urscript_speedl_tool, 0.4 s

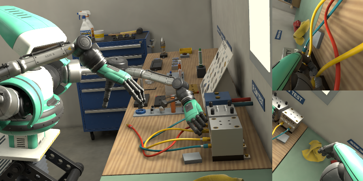R -83 392 1210, 1 100 0, 99 -1 -11, 96, tips 15 -12 123, 21 106 124, 4 106 125, -13 107 122, -28 104 102. L 200 647 1500, 50 86 -11, 20 0 98, 0, tips 21 -37 104, 19 -56 106, 7 -45 62, -11 -43 55, -22 -42 51. Base. Camera 1537, -3 28 96, 99 10 0

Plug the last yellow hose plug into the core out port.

speedl(in_tool([0.000, 0.000, 0.000, 0.00, 0.00, 0.00]), a=5) # right
rq_move(0) # right
set_thumb([0.000, 0.000, 0.000]) # right
set_index([0.000, 0.000, 0.000]) # right
set_middle([0.000, 0.000, 0.000]) # right
set_ring([0.000, 0.000, 0.000]) # right
set_little([0.000, 0.000, 0.000]) # right
speedl(in_tool([0.033, -0.019, -0.023, 0.00, 0.00, 0.00]), a=5) # left
rq_move(255) # left
set_thumb([0.000, 0.000, 0.000]) # left
set_index([0.000, 0.000, 0.000]) # left
set_middle([0.000, 0.000, 0.000]) # left
set_ring([0.000, 0.000, 0.000]) # left
set_little([0.000, 0.000, 0.000]) # left
set_base([0.003, 0.000, 0.000])
